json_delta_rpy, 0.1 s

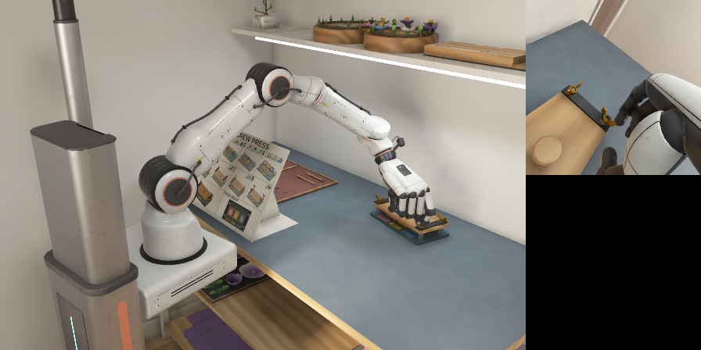R 684 -335 66, 0 -5 -100, -20 -98 4, 23, tips 24 37 154, 23 101 158, 9 62 105, -14 57 94, -30 55 85. Base. Camera -638 -951 799, 68 62 -38, 67 -74 -1

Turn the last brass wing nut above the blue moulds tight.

{"arm": {"position": {"x": 7.1, "y": 4.3, "z": -0.1}, "grip": 0.16}}
